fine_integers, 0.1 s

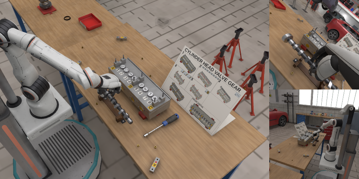R 351 -268 95, 0 1 -100, 99 16 0, 24, tips 22 45 176, 35 95 178, 8 87 178, -14 61 80, -31 60 72. Base. Camera -123 -1041 1178, 43 49 -76, 75 -66 0
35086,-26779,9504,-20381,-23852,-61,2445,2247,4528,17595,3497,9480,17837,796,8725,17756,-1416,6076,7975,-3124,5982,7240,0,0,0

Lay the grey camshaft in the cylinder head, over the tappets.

35104,-26817,10019,-20370,-23852,-63,929,2396,6817,16800,3212,8145,17489,874,7787,17318,-1436,6133,7949,-3070,5978,7232,-1,-3,0
